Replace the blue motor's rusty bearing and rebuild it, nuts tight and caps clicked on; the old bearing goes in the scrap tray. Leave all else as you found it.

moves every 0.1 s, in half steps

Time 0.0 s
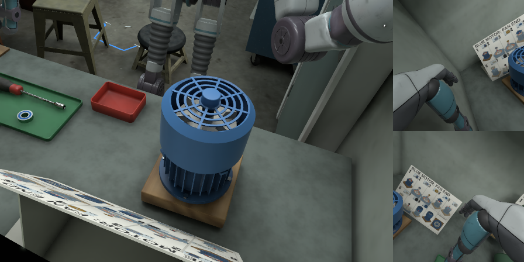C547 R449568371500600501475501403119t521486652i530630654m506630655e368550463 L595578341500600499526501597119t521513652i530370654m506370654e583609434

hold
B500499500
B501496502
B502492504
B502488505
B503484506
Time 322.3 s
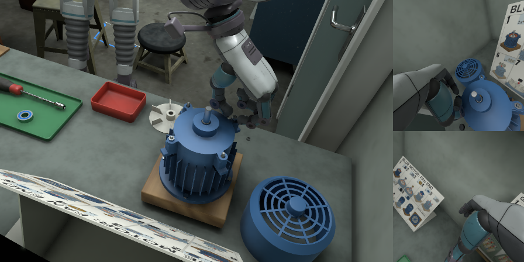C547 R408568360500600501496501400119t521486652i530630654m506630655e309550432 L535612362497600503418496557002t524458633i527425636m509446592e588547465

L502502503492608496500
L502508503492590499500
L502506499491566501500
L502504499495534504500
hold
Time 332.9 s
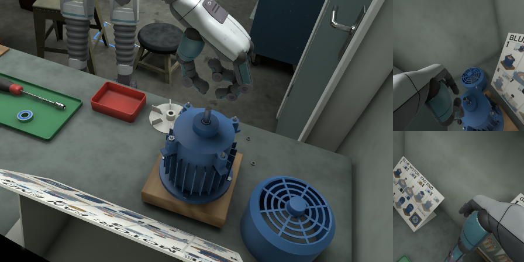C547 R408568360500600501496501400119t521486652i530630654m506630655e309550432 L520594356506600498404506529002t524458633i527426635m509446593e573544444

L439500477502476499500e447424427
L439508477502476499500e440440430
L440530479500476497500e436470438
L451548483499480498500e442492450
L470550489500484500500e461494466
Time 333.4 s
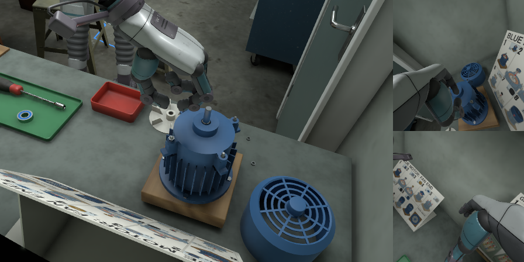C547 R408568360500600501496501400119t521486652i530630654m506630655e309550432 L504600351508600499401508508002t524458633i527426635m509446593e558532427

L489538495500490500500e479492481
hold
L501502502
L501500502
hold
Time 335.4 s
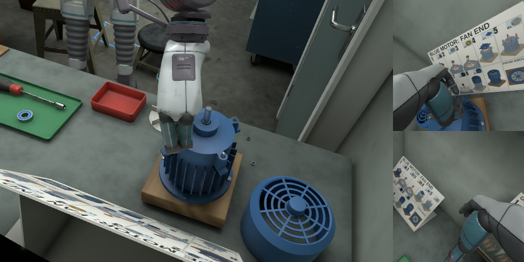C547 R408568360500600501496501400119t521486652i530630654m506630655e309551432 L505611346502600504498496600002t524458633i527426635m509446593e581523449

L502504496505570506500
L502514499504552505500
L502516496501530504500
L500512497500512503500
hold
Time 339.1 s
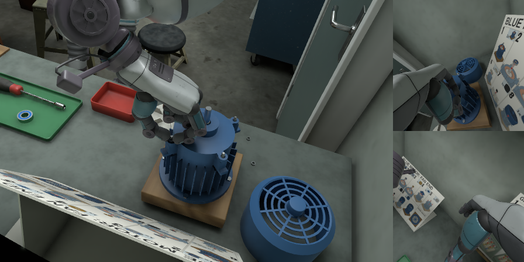C547 R408568360500600501496501400119t521486652i530630654m506630655e309550432 L505614347508600499400508503000t523453633i528429637m509445579e553534423

Lt500501500i500499500
hold
Lt500502500i499498500
Lt500502500
Lt500504500i499496500
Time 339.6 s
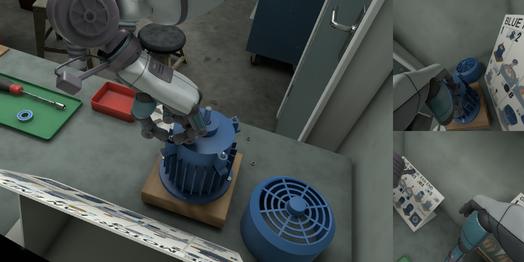C547 R408568360500600501496501400119t521486652i530630654m506630655e309550432 L505614346508600499400508504000t523455633i527427636m509445579e553534423

Li500495500
Li500497500m500500501
Lt501501500i500500499m500501507
Li500502499m500500507
Lm500500507
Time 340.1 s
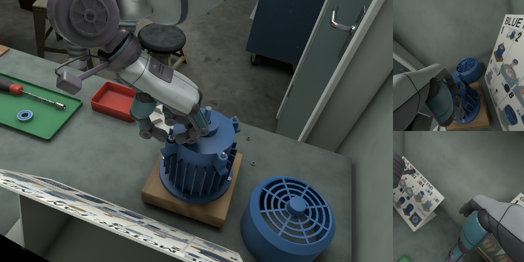C547 R408568360500600501496501400119t521486652i530630654m506630655e309550432 L505614346508600499400508504002t523458633i527425636m509446585e553534423

L500500500500502500500m500500507
L500500500501508502500m499500506
L501498502501526502500m499500505
L503494500501562504500e552472534
L506492501502592506500m500500501
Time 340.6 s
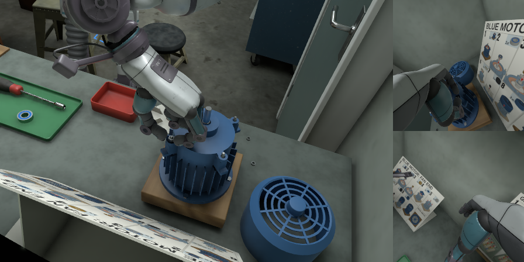C547 R408568360500600501496501400119t521486652i530630654m506630655e309550432 L505613346506600499407506536002t524458633i527425635m508446593e558531427

L507494503504608509500e593468581
L507496503504612509500
L504496502504608509500e579478586
L503502500506602508500
L500498497506588508500
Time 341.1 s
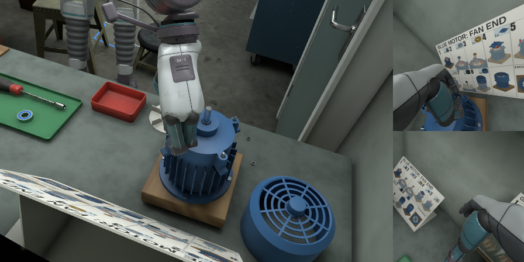C547 R408568360500600501496501400119t521486652i530630654m506630655e309550432 L506613347502600503478497597002t524458633i527425635m508446593e579525446

L502498496505574506500e529486541
L500498497504568505500e516474523
L500498497504566505500
L500502497504562502500
L502500496504558502500e499490498
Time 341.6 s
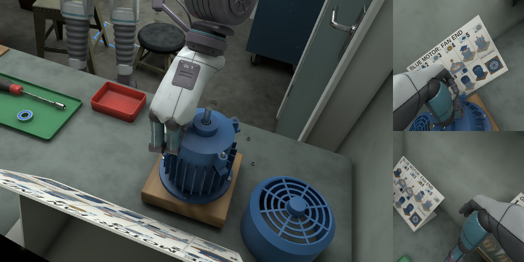C547 R408568360500600501496501400119t521486652i530630654m506630655e309550432 L506613347504600506539493592002t524458633i527425635m508446593e583521452

L499502496504552502500
L499504498501544502500
L499504498501530502500
hold
hold
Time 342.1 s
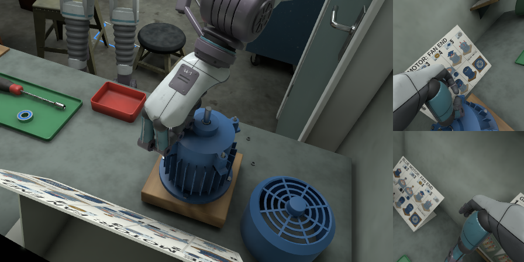C547 R408568360500600501496501400119t521486652i530630654m506630655e309550432 L505614346505600506562492578001t525457633i527425635m508446593e581521450

hold
hold
Lt499501500
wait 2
L504498499t499499500i500502500
L506498501t499496500i500505500
Li500505500
L504500499t499497501i500505500
L504500499500494500500t500497500i500500499
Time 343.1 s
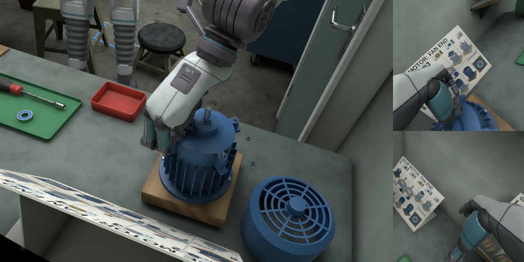C547 R408568360500600501496501400119t521486652i530630654m506630655e309550432 L506613346505600506562492578000t524453633i527428636m508446593e582521450

L504500499500484500500t500500499i500502499
L503502500498466501500t500497497i501505497m500500498
L503502500498450501500t501495497i502509496m500501496
L502500503498444501500t501494497
L502502503496442501500m500500496
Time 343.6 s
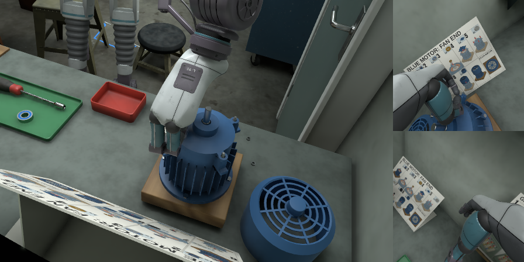C547 R408568360500600501496501400119t521486652i530630654m506630655e309550432 L506613346502600507533493594000t525453633i527428636m508446589e583521452

L500502503494436499500m500500496
L500502503494432499500m500500496
L500502503493428497500m500500496
L498502501492418496500m501500496e467510457
L498502501492406496500
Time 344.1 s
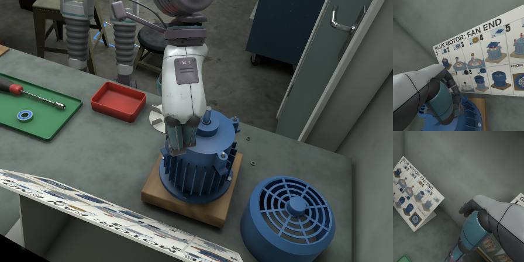C547 R408568360500600501496501400119t521486652i530630654m506630655e309550432 L506614347499600502468498595000t524453633i528429636m509446583e579524447

L496502501493396493500m500500496e435514424
L494502499493388490500
L493502497497392490500e408524413
L492502496500406490500t501492496m500498499
L495502496501428492500
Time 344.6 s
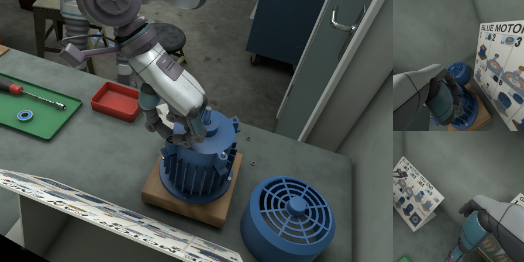C547 R408568360500600500496500400119t521486652i530630654m506630655e309550432 L506613347504600498404505529000t523454633i528430636m509446579e560530428

L495502496501448494500e448516461
L496502498501468494500
hold
hold
hold
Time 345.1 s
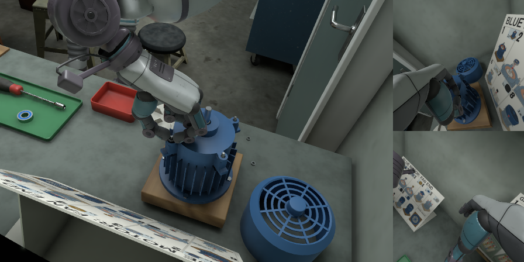C547 R408568360500600501496501400119t521486652i530630654m506630655e309550432 L505614347508600500400508503000t523454633i528429636m509444579e553532423

Lt502495497i501506497
L498502497t500498499i500502499
Lt500501500i500499500
hold
Lt500502500i500499500
Lt500502500i500498500
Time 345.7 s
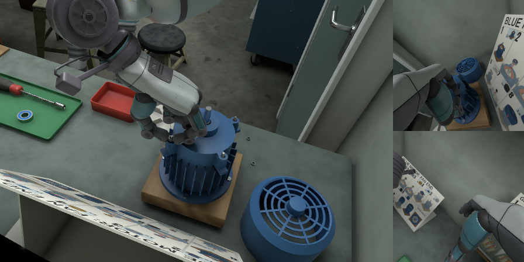C547 R408568360500600501496501400119t521486652i530630654m506630655e309550432 L505614346508600500400508504000t523455633i527428636m509444579e553532423

Lt500502500i500497500
hold
Lt500501500m500501505
L500500500500506500500t501501501m500502509
L502500499500522503500i499500500m500502509
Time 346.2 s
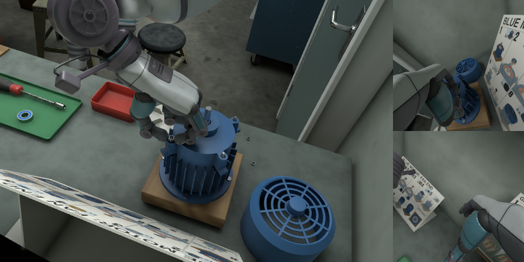C547 R408568360500600501496501400119t521486652i530630654m506630655e309550432 L505614346508600500401508508001t524457633i527425636m509446585e553532423

L503494500501554504500m500500507
L507490503502586506500t500501500m500499505e575466557
L507492503503608508500m500499504e592464577
L507496503504614509500e594472590
L506498501507608510500
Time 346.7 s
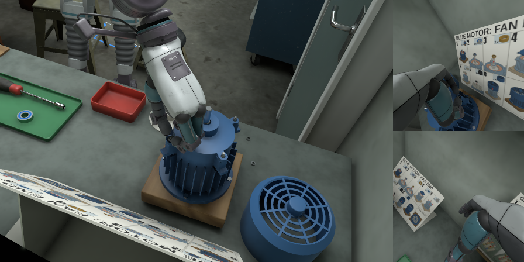C547 R408568360500600501496501400119t521486652i530630654m506630655e309550432 L506613347503600500441501581002t524458633i527425636m509445592e571525438

L504498499507602510500e567484580
L502500499506592508500
L500496497504578505500
L502498499504570505500e521478526
L502500499504566505500
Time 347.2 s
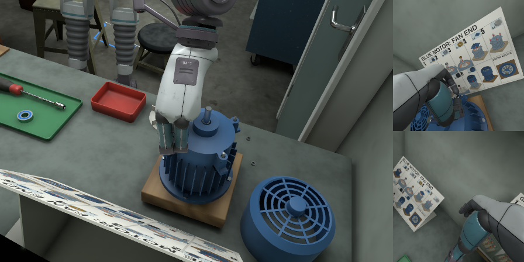C547 R408568360500600501496501400119t521486652i530630654m506630655e309550432 L506613347502600505515495599002t524458633i527425636m509445593e582521451

L502500496504562505500
L502500496504558502500e499490498
L500500497503554500500
L499504498503546500500
L499504498502532503500
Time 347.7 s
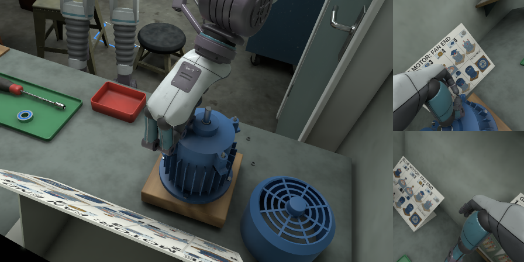C547 R408568360500600501496501400119t521486652i530630654m506630655e309551432 L506613346506600506559492580002t525458633i527425636m509445593e582519450

hold
L503502498501504502500
hold
hold
Lt497501500
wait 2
L504502499t498498501i500504500
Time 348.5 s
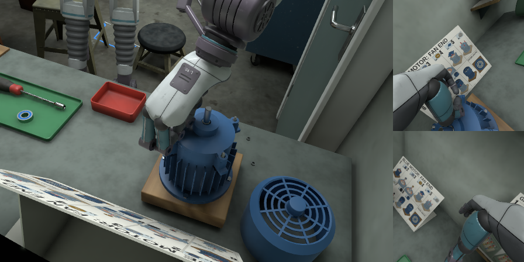C547 R408568360500600501496501400119t521486652i530630654m506630655e309551432 L505613346505600506562492578001t525457633i527425636m509445593e581520450

L507504500t499496501i501506500
hold
L504502499500498500500t499496500i500501499
L503502500500492500500t499501500i500502499
L503502500498486501500t500498498i501504498m500500499e501492504
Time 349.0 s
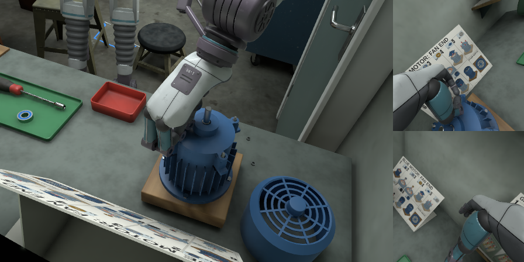C547 R408568360500600501496501400119t521486652i530630654m506630655e309551432 L506613346505600506560492579000t524453634i527428636m509445593e582520450

L503502500498468501500t501495497i502508497m500501496
L504502502498452501500t501493496i502510495e506502508
L504504505498444501500m500500496
L501504504497440500500t501492496m500500496
L500504503494436499500m500500496
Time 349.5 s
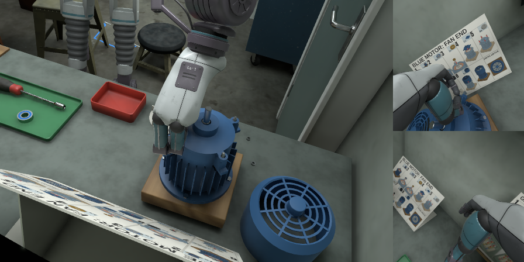C547 R408568360500600501496501400119t521486652i530630654m506630655e309550432 L506613346501600506522494597000t524453633i528429636m509446587e583520451

L500504503494432499500m500500496
L500502503494428499500e481510474
L500504503492418496500m500500496
L497504502491406494500e452512441
L496504501493396493500i501509496m500500497
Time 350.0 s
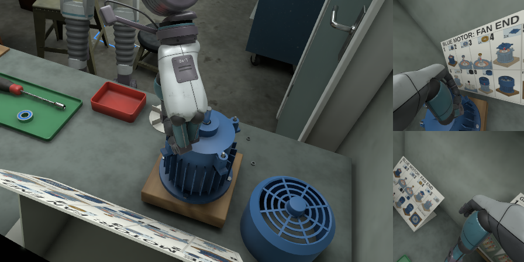C547 R408568360500600501496501400119t521486652i530630654m506630655e309550432 L506613347499600500452500587000t524453633i528429636m509446581e576524444

L494504499494388492500m500499498e413520410
L493504497497392490500
L492502496499406488500
L495504496501428492500e430522444
L496504495501448494500
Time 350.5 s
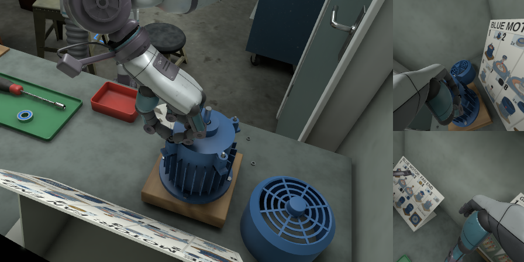C547 R408568360500600501496501400119t521486652i530630654m506630655e309550432 L505613347506600499402506517000t523454633i527430636m509445579e557530425

L496502495499468496500
L496502495500486497500
hold
hold
hold
L499502496t502494498i501506497
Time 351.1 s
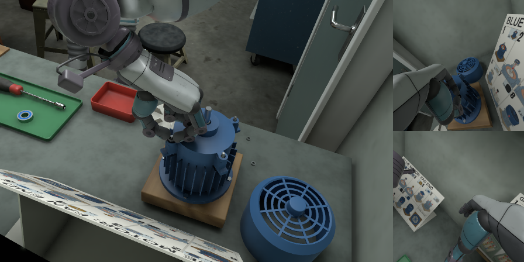C547 R408568360500600501496500400119t521486652i530630654m506630655e309550432 L505613347508600500400508503000t523453633i527429636m509445579e553531423

L499502496500502500500t500498499i500502499
L499502496500506500500t500501500i500499500
L500502497501518502500
L503498498501552504500t501502500i500499500e541478530
L504492499502584506500t500502500i500499500
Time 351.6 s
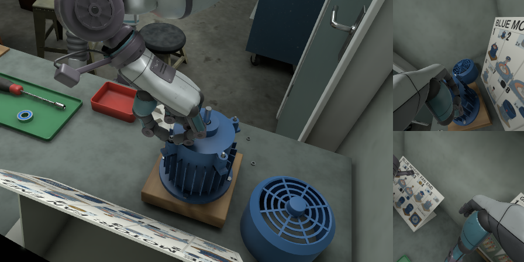C547 R408568360500600501496501400119t521486652i530630654m506630655e309551432 L505614346506600499403506522000t523455633i527428636m509445579e557529425

L507492503503606508500t500503500i500497500e589466576
L508496504504614509500t500503500e594472590
L506498501504610509500t500502500m500501504e584480590
L503498498506602508500i500499499m500500507
L502502499506592508500t501500500m500501509
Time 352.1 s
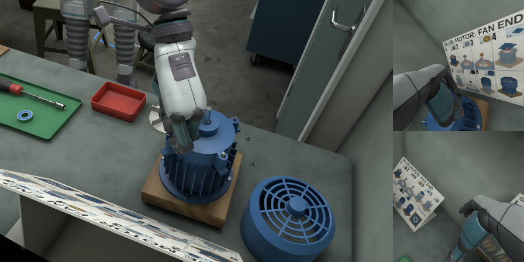C547 R408568360500600500496500400119t521486652i530630654m506630655e309550432 L506612347502600502465499594002t523458633i527425636m509446583e577523445

L500500497505580506500i500500499m500500508e536488546
L500498497504572505500m500500506e519472526
L500496497505568504500
L502498499505562504500m500500502
L503504498502558503500
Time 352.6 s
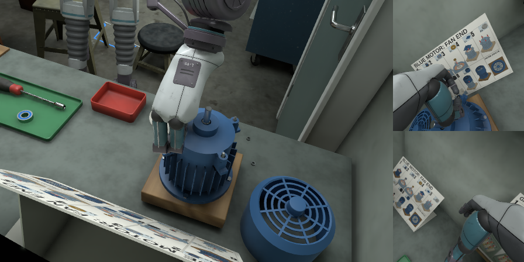C547 R408568360500600501496501400119t521486652i530630654m506630655e309550432 L506612347503600506531493595002t524458633i527425635m509446592e582518451

L502506496502552503500e499498496
L500504497504544502500
L499502498503534500500
Lt498500500
L503502498500504503500
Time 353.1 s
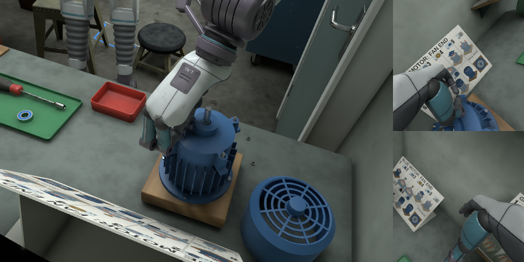C547 R408568360500600500496500400119t521486652i530630654m506630655e309551432 L506613346506600506562492578001t526457633i527425635m509446592e581519450

Lt497501500
Lt497501501
hold
Lt496502501
hold
L506502501t496503501
Lt496503501
hold
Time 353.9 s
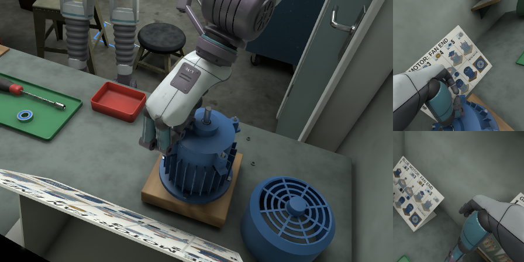C547 R408568360500600501496501400119t521486652i530630654m506630655e309551432 L506613346505600506562492578000t525456633i527425635m509446592e581519450

Lt498498500i500503500
Lt499496500i500505500
L506504501t499496500
Lt499497500i500502500
L504504502503498500500t499501500
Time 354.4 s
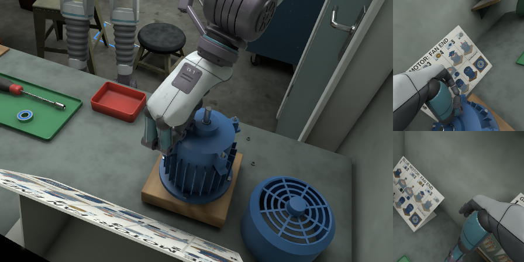C547 R408568360500600501496501400119t521486652i530630654m506630655e309551432 L506613346505600506562493578000t525453633i527428636m509446592e582519450

L504504502502492499500t500498499i501504498m500500499
L503504500500480500500t500496497i501508496m500501496
L504502502498462501500t501494496i502509495
L505502504498448501500m500500496
L505502504497444502500t501493497m500500496
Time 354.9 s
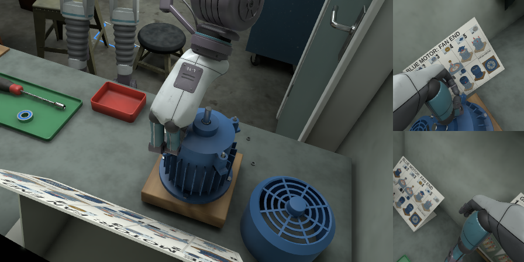C547 R408568360500600501496501400119t521486652i530630654m506630655e309551432 L506613346502600507535493593000t525453633i527428636m509446588e582518451

L502502503496440501500m500500496
L502502503494434499500i501509496m500500496
L501502502494432499500m500500496
L501502502493428497500
L501502502492416496500m500500497e466510456
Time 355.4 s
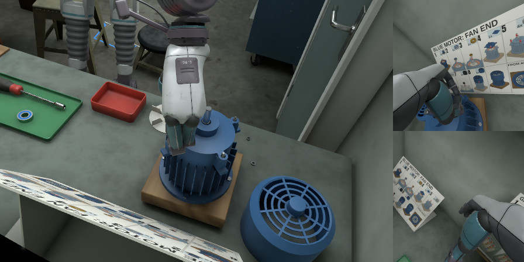C547 R408568360500600501496501400119t521486652i530630654m506630655e309551432 L506613347499600502473498596000t525453633i527429636m509446582e581522449

L498502501494404495500
L497502500493394493500t500492496m500499498e428514421
L496504498493388490500
L495502496497394490500e409522415
L495504496500408490500m500499499
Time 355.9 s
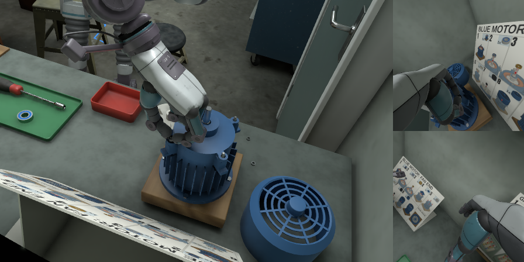C547 R408568360500600501496501400119t521486652i530630654m506630655e309550432 L506613347504600498406504533000t524454633i527430636m509445580e563526430

L496504495501430492500
L498502497501452494500e451514466
L499502498499472496500
L500502497
L500502497502498499500
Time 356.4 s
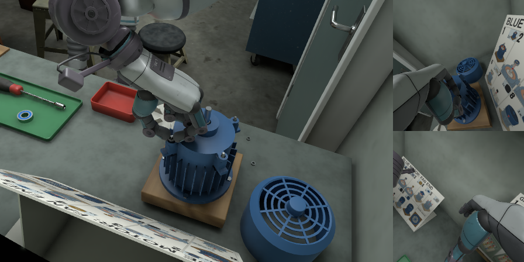C547 R408568360500600501496501400119t521486652i530630654m506630655e309550432 L505613347507600499400507503000t523453633i527429636m509445579e553530423

hold
Lt502493496i501506496
Lt501497499i501503499
Lt500501500i500499500
hold
L500502497
Lt500502500i499498500
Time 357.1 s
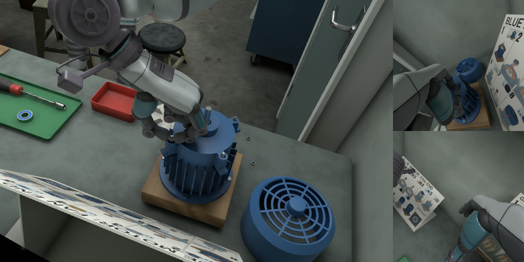C547 R408568360500600501496501400119t521486652i530630654m506630655e309550432 L505613346507600500400507503000t523454633i527428636m509445579e553530423

Lt500503500i499497500
Lt500504500
Lt501502500m500501505
Lm500500507
Lm500500507
